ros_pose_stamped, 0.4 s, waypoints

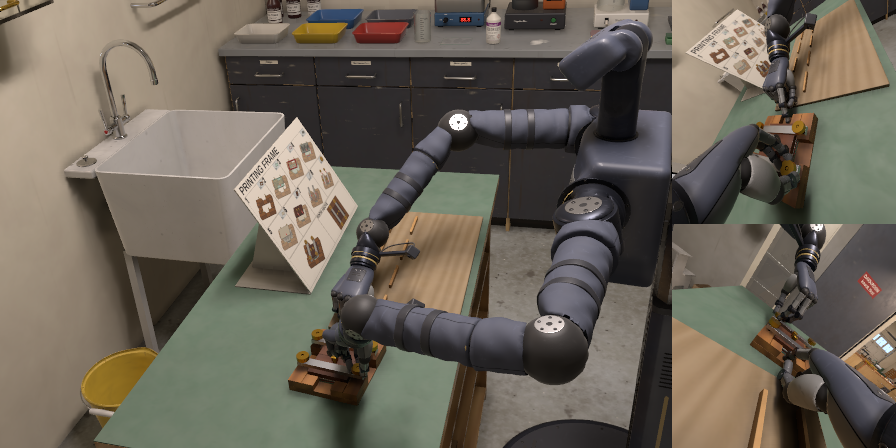R 513 243 -4, 0 35 -94, 1 94 35, 0, tips 33 78 94, 29 110 121, 5 40 64, -10 37 59, -22 38 54. L 443 412 55, 0 0 -100, -65 76 0, 14, tips 22 -32 124, 24 -63 125, 4 -59 124, -10 -41 58, -21 -40 53. Base. Camera 15 1370 966, 37 -79 -50, -92 -38 -8
right_pose: {position: {x: 0.5133, y: 0.2434, z: -0.0038}, orientation: {x: -0.006, y: -0.984, z: -0.176, w: 0.001}}
right_gripper: {position: 0.0000}
right_thumb: {thumb_x: 0.0327, thumb_y: 0.0783, thumb_z: 0.0942}
right_index: {index_x: 0.0290, index_y: 0.1097, index_z: 0.1212}
right_middle: {middle_x: 0.0054, middle_y: 0.0399, middle_z: 0.0640}
right_ring: {ring_x: -0.0098, ring_y: 0.0374, ring_z: 0.0586}
right_little: {little_x: -0.0217, little_y: 0.0378, little_z: 0.0543}
left_pose: {position: {x: 0.4434, y: 0.4120, z: 0.0546}, orientation: {x: -0.346, y: 0.938, z: 0.000, w: 0.002}}
left_gripper: {position: 0.0136}
left_thumb: {thumb_x: 0.0215, thumb_y: -0.0325, thumb_z: 0.1237}
left_index: {index_x: 0.0237, index_y: -0.0629, index_z: 0.1254}
left_middle: {middle_x: 0.0040, middle_y: -0.0592, middle_z: 0.1241}
left_ring: {ring_x: -0.0097, ring_y: -0.0409, ring_z: 0.0582}
left_little: {little_x: -0.0213, little_y: -0.0400, little_z: 0.0528}
base: {forward: 0.0000, left: 0.0000, turn_left: 0.000}

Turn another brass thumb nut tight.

right_pose: {position: {x: 0.5136, y: 0.2406, z: -0.0192}, orientation: {x: 0.000, y: -0.989, z: -0.149, w: 0.000}}
right_thumb: {thumb_x: 0.0327, thumb_y: 0.0785, thumb_z: 0.0940}
right_index: {index_x: 0.0249, index_y: 0.0828, index_z: 0.1272}
right_middle: {middle_x: 0.0054, middle_y: 0.0400, middle_z: 0.0640}
right_ring: {ring_x: -0.0099, ring_y: 0.0375, ring_z: 0.0585}
right_little: {little_x: -0.0214, little_y: 0.0379, little_z: 0.0542}
left_pose: {position: {x: 0.4448, y: 0.4115, z: 0.0528}, orientation: {x: -0.301, y: 0.954, z: 0.000, w: 0.001}}
left_gripper: {position: 0.0005}
left_thumb: {thumb_x: 0.0119, thumb_y: -0.0575, thumb_z: 0.1132}
left_index: {index_x: 0.0211, index_y: -0.0472, index_z: 0.1194}
left_middle: {middle_x: 0.0060, middle_y: -0.0499, middle_z: 0.1197}
left_ring: {ring_x: -0.0106, ring_y: -0.0424, ring_z: 0.0560}
left_little: {little_x: -0.0210, little_y: -0.0400, little_z: 0.0527}
